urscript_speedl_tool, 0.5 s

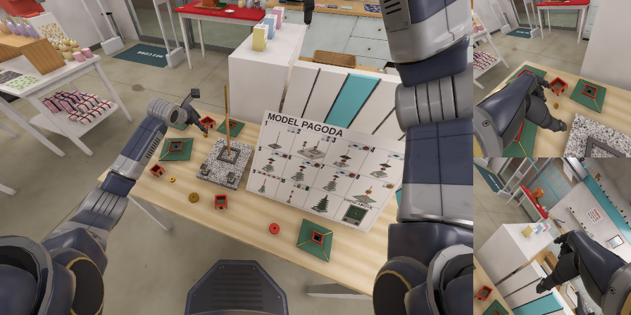R 147 81 515, 16 89 42, -10 -41 91, 72, tips 15 -12 123, 16 105 124, 6 44 75, -10 40 66, -22 39 60. L -148 484 561, 47 86 20, 40 -1 -92, 60, tips 15 5 124, 15 -98 126, 6 -43 74, -10 -40 66, -21 -39 59. Base. Camera 594, 0 79 61, 100 0 0

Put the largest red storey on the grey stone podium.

speedl(in_tool([-0.001, 0.000, 0.001, 0.00, 0.00, 0.00]), a=5) # right
rq_move(64) # right
set_thumb([0.000, 0.000, 0.000]) # right
set_index([0.000, 0.000, 0.000]) # right
set_middle([0.000, 0.000, 0.000]) # right
set_ring([0.000, 0.000, 0.000]) # right
set_little([0.000, 0.000, 0.000]) # right
speedl(in_tool([0.039, -0.148, 0.067, 0.34, -0.02, -0.56]), a=5) # left
rq_move(95) # left
set_thumb([0.000, 0.000, 0.000]) # left
set_index([0.000, 0.000, 0.000]) # left
set_middle([0.000, 0.000, 0.000]) # left
set_ring([0.000, 0.000, 0.000]) # left
set_little([0.000, 0.000, 0.000]) # left
set_base([0.000, 0.000, 0.000])
